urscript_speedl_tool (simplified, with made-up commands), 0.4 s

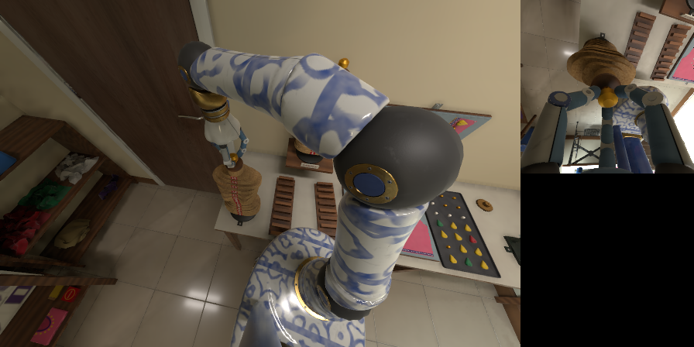R -83 411 319, 10 99 -4, 87 -11 -48, 25, tips 0 -20 146, 18 10 146, -18 10 146. Base. Camera 829, 0 85 53, 100 0 0

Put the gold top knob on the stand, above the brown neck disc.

speedl(in_tool([0.003, 0.002, 0.005, 0.25, -0.01, -0.39]), a=5)
rq_move(203)
set_thumb([0.000, -0.026, 0.008])
set_index([0.035, 0.014, 0.013])
set_middle([-0.027, 0.019, 0.011])
set_base([0.000, 0.000, 0.000])
